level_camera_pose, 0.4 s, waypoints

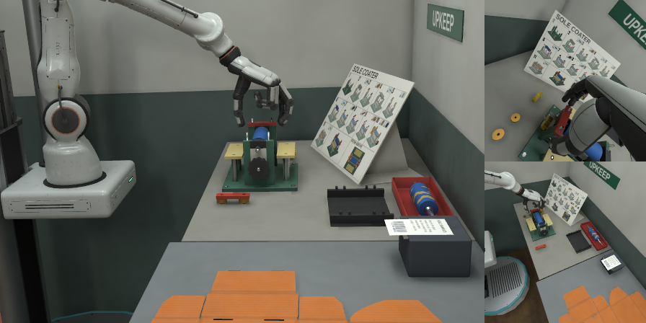R 38 382 1717, 0 100 0, 100 0 4, 94, tips 21 8 176, 34 124 178, 9 124 178, -14 57 93, -31 55 84. Base. Camera 532, -1 28 96, 100 5 0
R509595679500600500600500504094t500500500i500500500m500500500r500500500l500500500 B500500500

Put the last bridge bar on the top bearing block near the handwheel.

R506587670500600500600500504095t500500501r500500501l501500500
